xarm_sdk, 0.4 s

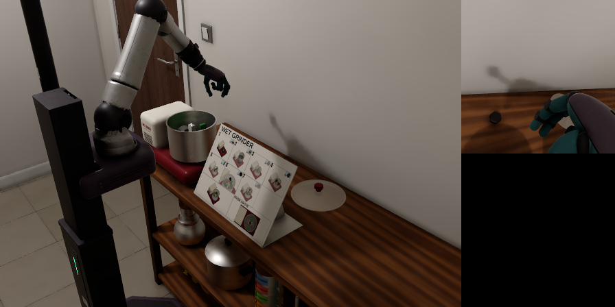R 594 176 329, 6 3 -100, 72 -70 2, 36, tips 15 22 124, 24 73 125, 6 73 125, -10 40 66, -21 39 60. Base. Camera -463 -1245 1054, 54 68 -50, 77 -63 -3
arm.set_servo_cartesian([594.1, 176.4, 329.0, 178.8, -3.3, 45.9])
arm.set_gripper_position(320)
arm.move_thumb(15.2, 21.6, 124.1)
arm.move_index(23.5, 72.8, 125.3)
arm.move_middle(6.3, 72.6, 125.2)
arm.move_ring(-9.5, 40.0, 65.5)
arm.move_little(-21.2, 39.0, 59.7)
base.move(0.0, 0.0, 0.0)

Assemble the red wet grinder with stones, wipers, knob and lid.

arm.set_servo_cartesian([648.5, 147.3, 259.0, 179.3, -2.1, 72.7])
arm.set_gripper_position(514)
arm.move_thumb(15.2, 10.4, 124.0)
arm.move_index(23.5, 83.4, 125.2)
arm.move_middle(6.4, 83.4, 125.1)
arm.move_ring(-9.5, 40.1, 65.5)
arm.move_little(-20.6, 38.8, 59.3)
base.move(-0.1, -0.1, 0.0)
